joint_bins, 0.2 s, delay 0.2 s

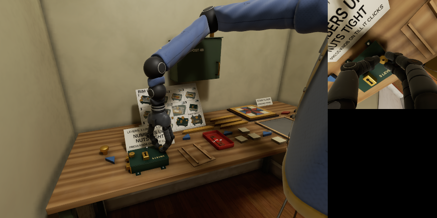R joints 98 21 -120 113 -63 -4 -17, 640 -32 65, 1 0 -100, -96 -28 -1, 10, tips 0 -17 175, 15 16 177, -15 15 177. Torso joints 721. Base. Camera 160 427 484, 66 -68 -34, -73 -68 -5

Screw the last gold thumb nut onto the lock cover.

122 131 136 128 121 125 202 0 128 128 128 128 128 128 128 128 128 128 128 128 128
